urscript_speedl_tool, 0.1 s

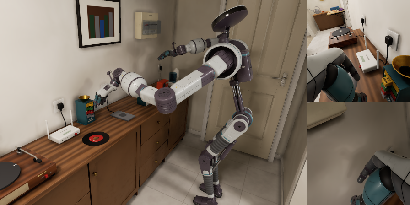R 80 410 2215, -82 57 -8, -10 0 100, 21, tips 22 29 154, 23 87 155, 9 54 92. L -353 595 1390, -31 93 17, 48 1 88, 21, tips 22 -30 153, 23 -87 155, 9 -54 92. Base. Camera 771, 2 38 93, 100 -5 0

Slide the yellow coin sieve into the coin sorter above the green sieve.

speedl(in_tool([0.000, 0.000, 0.000, 0.00, 0.00, 0.00]), a=5) # right
rq_move(210) # right
set_thumb([0.000, 0.000, 0.000]) # right
set_index([0.000, 0.000, 0.000]) # right
set_middle([0.000, 0.000, 0.000]) # right
speedl(in_tool([-0.080, -0.003, -0.056, -0.01, 0.59, -0.01]), a=5) # left
rq_move(211) # left
set_thumb([0.000, 0.000, 0.000]) # left
set_index([0.000, 0.000, 0.000]) # left
set_middle([0.000, 0.000, 0.000]) # left
set_base([0.000, 0.000, 0.00])
